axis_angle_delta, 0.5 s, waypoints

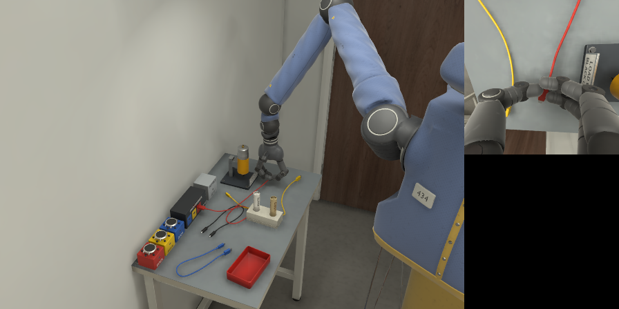R -3 -803 37, -3 7 -100, 40 -91 -7, 0, tips 0 -9 159, 15 5 157, -15 19 162. Base. Camera 1133 431 1243, -50 -67 -54, -79 61 -2

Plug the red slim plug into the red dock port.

position: -1.0 0.8 -2.1; rotation: -0.34 0.10 -0.94 1.6; thumb: 0.0 1.0 -0.7; index: 0.0 -0.1 0.0; middle: 0.0 -1.4 -0.6
base: 0.0 0.0 0.0
